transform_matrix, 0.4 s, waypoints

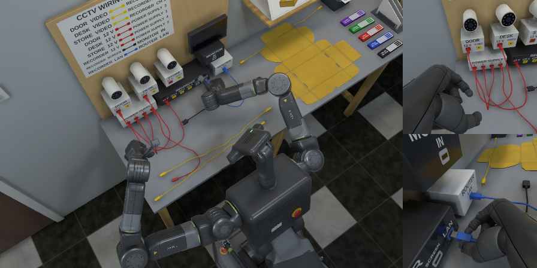R 705 -156 840, 71 2 -71, 4 -100 0, 4, tips 17 33 125, 16 60 126, 7 44 66, -10 42 59, -22 41 54. L 465 298 1055, 11 -46 -88, -97 -24 0, 17, tips 15 -25 124, 15 -70 125, 6 -43 74, -10 -40 66, -21 -39 59. Base. Camera -116 401 2246, 39 -23 -89, -56 -83 -3
right matrix: 0.706 0.039 0.707 0.705 0.031 -0.999 0.024 -0.156 0.708 0.005 -0.706 0.840; gripper: 0.004; thumb: 0.017 0.033 0.125; index: 0.016 0.060 0.126; middle: 0.007 0.044 0.066; ring: -0.010 0.042 0.059; little: -0.022 0.041 0.054
left matrix: 0.212 -0.971 0.115 0.465 -0.855 -0.241 -0.459 0.298 0.473 -0.001 -0.881 1.055; gripper: 0.017; thumb: 0.015 -0.025 0.124; index: 0.015 -0.070 0.125; middle: 0.006 -0.043 0.074; ring: -0.010 -0.040 0.066; little: -0.021 -0.039 0.059
base: 0.000 0.000 0.000

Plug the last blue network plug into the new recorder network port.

right matrix: 0.708 0.039 0.706 0.712 0.032 -0.999 0.023 -0.156 0.706 0.006 -0.708 0.841; gripper: 0.000; thumb: 0.017 0.038 0.124; index: 0.017 0.056 0.125; middle: 0.007 0.044 0.067; ring: -0.010 0.041 0.060; little: -0.021 0.041 0.053
left matrix: 0.212 -0.971 0.115 0.466 -0.856 -0.241 -0.458 0.298 0.472 -0.001 -0.882 1.054; gripper: 0.016; middle: 0.006 -0.043 0.073
